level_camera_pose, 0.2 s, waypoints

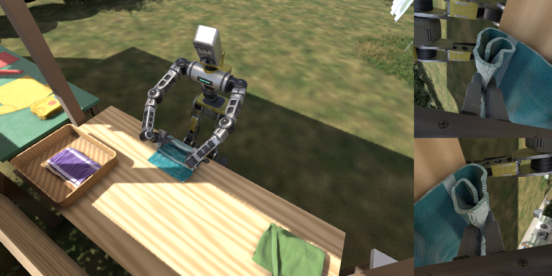R -175 1086 913, 67 63 40, 36 -74 57, 7. L -13 1086 811, 10 64 76, -35 74 -57, 7. Base. Camera 1936, 4 75 66, 100 -6 0
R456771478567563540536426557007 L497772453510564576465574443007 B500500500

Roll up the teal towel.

R457772481569559541534423554006 L498772455510560579466577446005
